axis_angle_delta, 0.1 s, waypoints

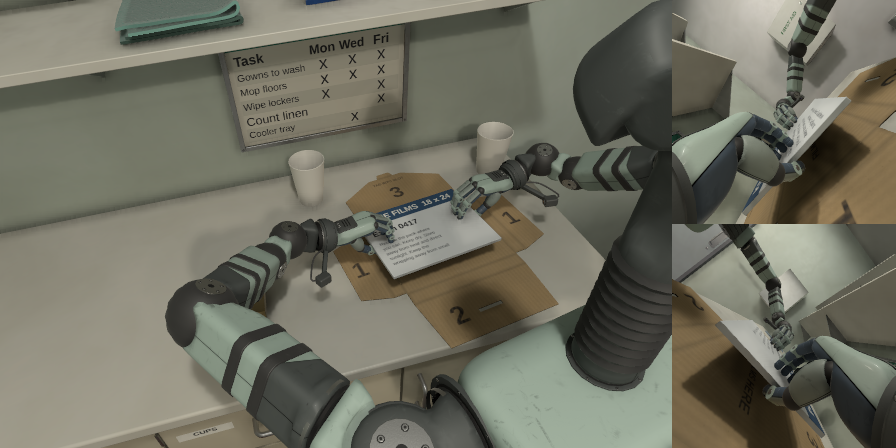R 515 -202 56, 2 64 -77, 2 77 64, 24, tips 13 19 104, 18 56 105, 3 57 105, -10 53 102. L 519 -11 58, -3 -64 -77, 4 77 -64, 23, tips 13 -20 104, 17 -54 105, 3 -56 105, -10 -51 102. Base. Camera -82 313 737, 69 -26 -67, -41 -91 -7

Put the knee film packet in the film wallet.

right position: 0.4 -3.4 -3.1; rotation: -0.98 0.07 0.17 0.5; gripper: 0.9; thumb: 0.0 1.0 -0.2; index: 0.0 -0.5 -0.1; middle: 0.0 -0.1 0.0; ring: 0.0 0.0 0.1
left position: 0.4 -3.6 -2.9; rotation: 0.89 -0.11 0.45 0.4; gripper: 0.8; thumb: 0.0 -1.0 -0.2; index: 0.1 0.4 0.0; middle: 0.0 0.1 0.0; ring: 0.0 0.0 0.0
base: 0.0 0.0 0.0
